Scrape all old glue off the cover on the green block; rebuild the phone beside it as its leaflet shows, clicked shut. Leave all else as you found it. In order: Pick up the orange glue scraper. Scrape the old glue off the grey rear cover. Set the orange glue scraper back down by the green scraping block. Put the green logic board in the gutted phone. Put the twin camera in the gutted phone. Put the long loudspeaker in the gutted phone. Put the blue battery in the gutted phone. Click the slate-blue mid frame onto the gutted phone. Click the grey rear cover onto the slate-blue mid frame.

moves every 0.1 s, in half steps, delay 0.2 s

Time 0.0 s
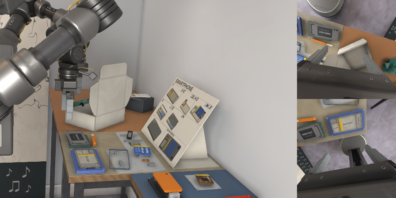C514 R437598570500600500534500406110e467506518 L428597658500600500466500594110e370507672

hold
R500494500 L500494500
R500480500e500480500 L500480500e500482500
R500464500e500464500 L500464500e500464500
R499454498e500454500 L499454498e500454500
R499460498e501458502 L499458498e501458502
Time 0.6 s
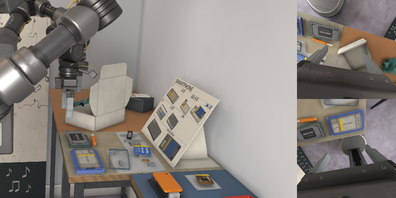C514 R437595570500600500534500406110e467504518 L429594658500600500466500594110e370506672

R500470500e501468502 L500470500e501468502
R502486499
hold
R500500500
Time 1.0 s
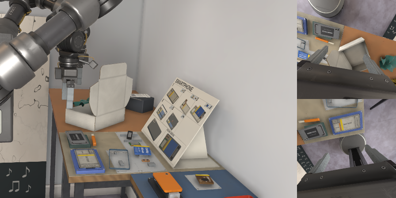C514 R437588570500600500534500406110e467496518 L428586658500600500466500594110e370497672

hold
hold
hold
B501500507
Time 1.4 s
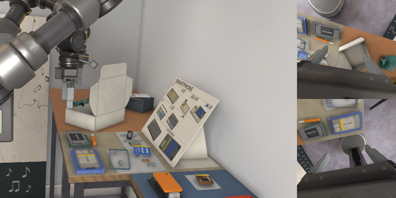C514 R437588570500600500534500406110e467495518 L428587658500600500466500594110e370497672

B502500522
B504500541
L497500502 B506500554
L495500503 B506500557
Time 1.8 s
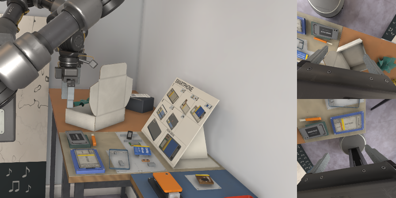C514 R436588572500600500537500407110e467495521 L424587660500600500462500593110e367497672

R499500503 B505500550
B504500534
B502500515
R504500494 L505498496
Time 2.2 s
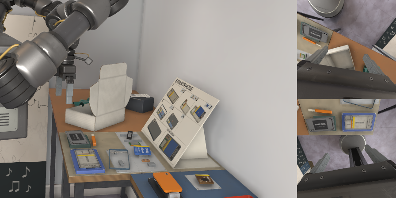C514 R430588584500600500551500414110e470495537 L404587669500600500449500586110e347497671

hold
hold
hold
hold
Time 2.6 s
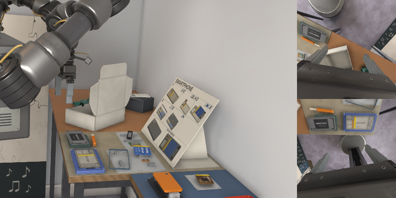C514 R430588584500600500552500415110e470495540 L403586669500600500447500585110e344497670

hold
L498498501
L493496505499498498500
L487496510
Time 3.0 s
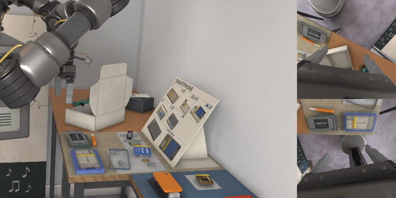C514 R430588584500600500552500415110e470495540 L403587669500600500448500585110e344497670

L480496514500496496500e469504497
L476494516500496494500e462504496
L471494518500494494500e454508497
L467496520498494494500e448514499
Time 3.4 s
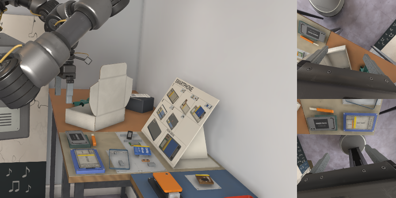C514 R430588584500600500552500415110e470495540 L400586671502600500446502584110e340498670

L462500519497494493500e443520497
L462502519494496490500e436526497
L461504516494496490500e433534499
L462510513493496488500e434540501
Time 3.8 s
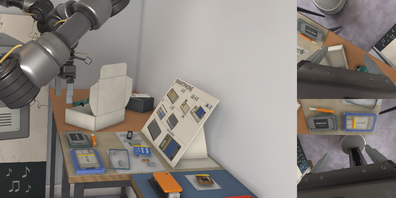C514 R430588584500600500552500415110e470495540 L394585675508600498443506582110e329501670

L464516508493498488500e434548501
L469522504490500487500e439556503
L475526497488504486500e441564504
L484530491487506484500e448570506
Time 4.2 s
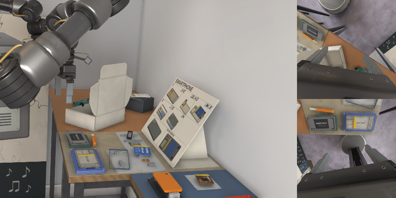C514 R430588584500600500552500415110e470495540 L386588678517598493442516580110e315509670

L492534486487508484500e456576509
L503538480487512484500e468580513
L515538473486516482500e481582516
L525538466486520482500e493586520
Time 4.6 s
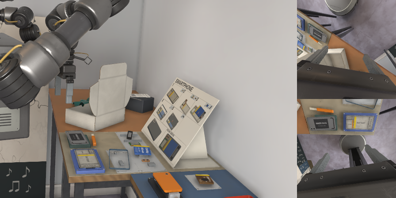C514 R430588584500600500552500415110e470496540 L383594676528594482449530580110e304524671

L533534463489524483500e505584524
L541532458491528482500e519578525
L549526455493532481500e533572528
L552520451493534483500e543566528
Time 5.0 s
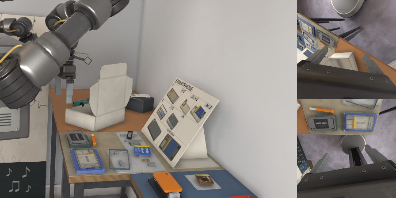C514 R430588584500600500552500415110e470496540 L388602669536588469466543584110e302541675

L554514453496534484500e551558531
Re498500501 L555510450499536486500e561544529
L554504451501538487500e565530528
L552498453504540488500e571516526
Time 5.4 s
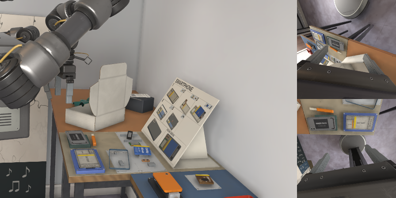C514 R430588584500600500552500415110e470495540 L399606659537582457492549587110e311554681

L549496455506538489500e572510525
L544494459509536490500e572502523
L539492463510536492500e572494519
L533490470512534493500e568482518
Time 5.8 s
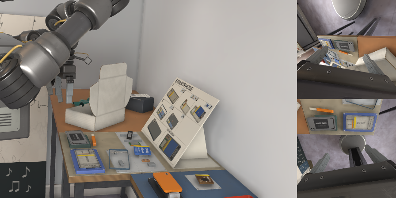C514 R430588584500600500552500415110e470495540 L409606650531581450520546587110e325559686

L528490474513530495500e561476512
L523490478514528497500e558472509
L519490482512526497500e550468506
L516490487512522497500e544470502
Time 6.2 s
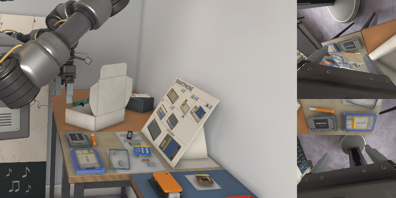C514 R430588584500600500552500415110e470495540 L416604644523584451542537583110e339556689

L513490490512520497500e539470500
L510492492511518500500e535472501
L507492495509514501500e528478500
L505494496508510499500e519484499
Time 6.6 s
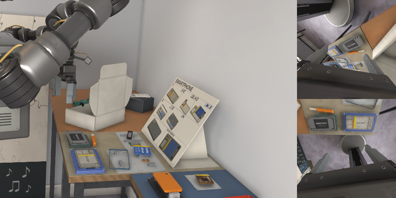C514 R430588584500600500552500415110e470495540 L419602641517588455556529578110e348550690

L504496499506508500500
L502496499
L502498499
hold
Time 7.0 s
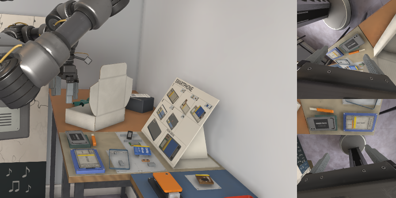C514 R430588584500600500552500415110e470495540 L420601641514590458561526575110e353546690

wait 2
E488499
E461497
E429495
E404493
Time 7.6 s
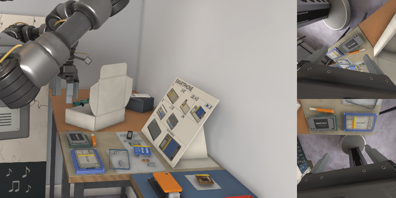C514 R430588584500600500552500415110e470495540 L420601641514590458561526575110e353546690

E399493
E415494
E446497
hold
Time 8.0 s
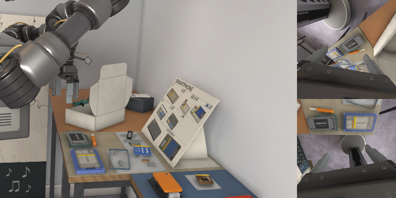C514 R430588584500600500552500415110e470495540 L420601641514590458561526575110e353546690

hold
hold
hold
hold
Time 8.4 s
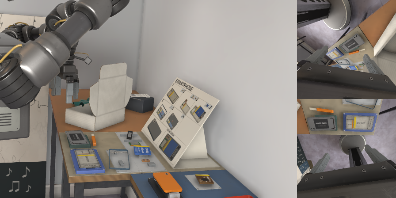C514 R430588584500600500552500415110e470495540 L420601641514590458561526575110e353546690

hold
R506510509499512502500
R510522523499528504460
R518538542498550509460
R526552558497568513460
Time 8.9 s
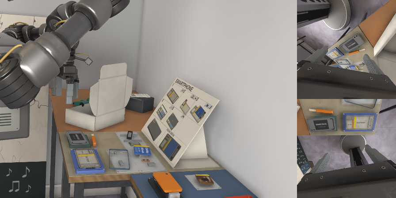C514 R431589585499600500548500412110e470496540 L420601641514590458561526575110e353546690

R532564570498582516460
R535568577499588517460
R538570579503592515460
R537570581506592515460
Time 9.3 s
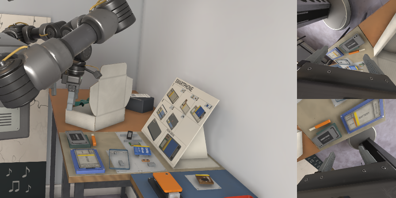C514 R436600597490599500500500400067e476508547 L420601641514590458561526575110e353546690

R538570582509592514500
R540568583510592513500
R541568584513592513500
R540568583516588509500
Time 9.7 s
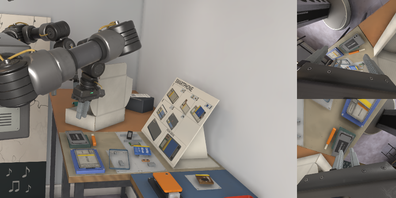C514 R443613612483598511446500416020e482526551 L420601641514590458561526575110e353546690

R535564569515576507500
R529556555512560504500
R517540533509538502500
R508524516504518501500
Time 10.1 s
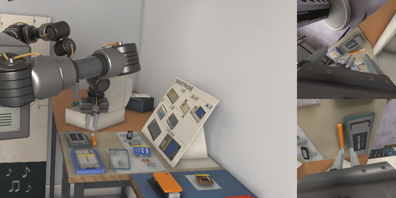C514 R452628629489595530406500466020e484543555 L420601641514590458561526575110e353546690

R502510507503506500500
R500504503
hold
hold
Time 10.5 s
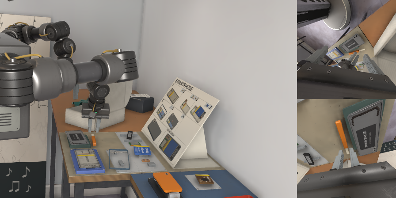C514 R454633633492594533402500478020e483549556 L420601641514590458561526575110e353546690

hold
R501504498
R502512497
R504522495
R502528497
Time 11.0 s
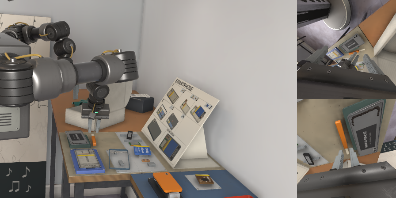C514 R453634632493594534402500478020e483550556 L420601641514590458561526575110e353546690

R500528500
R499522502
R499516502
R500510500
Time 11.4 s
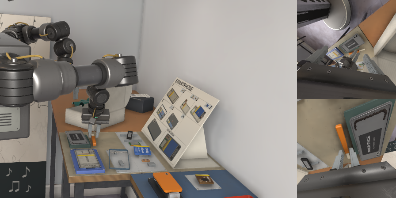C514 R454639632493594534402500478020e483553556 L420601641513590458561526575110e353546690

hold
hold
R500498500500500500480
hold
hold
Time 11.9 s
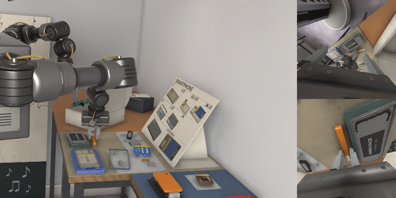C514 R454641632493594533402500478020e483555556 L420601641514590458561526575110e353546690

R500500500
hold
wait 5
R500494500
R500488500
